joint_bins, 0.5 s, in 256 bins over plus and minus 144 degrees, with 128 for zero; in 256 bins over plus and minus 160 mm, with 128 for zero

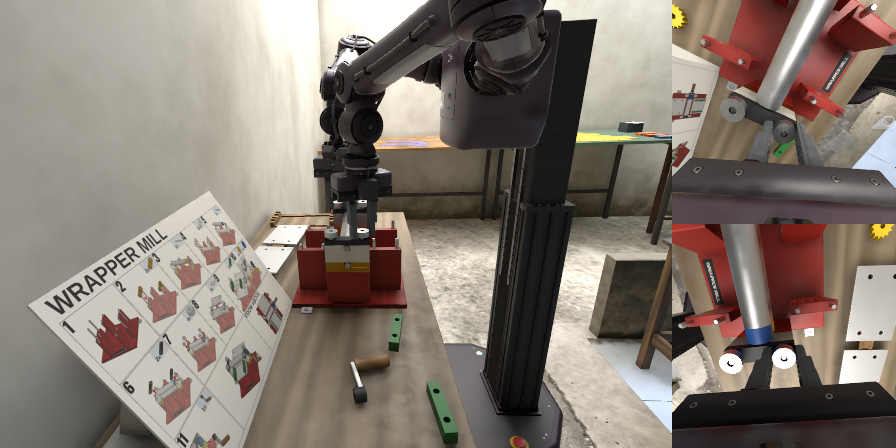R joints 103 2 -109 95 -70 11 94, 409 55 171, -1 1 -100, 100 -3 -1, 28. L joints 121 66 -131 132 -72 0 -96, 346 265 173, 0 0 -100, -93 -38 0, 28. Torso joints 744. Base. Camera 338 960 440, 8 -94 -34, -100 -7 -4

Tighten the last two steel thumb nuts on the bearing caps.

128 128 128 128 128 128 154 30 129 128 127 128 128 128 102 29 127 128 128 128
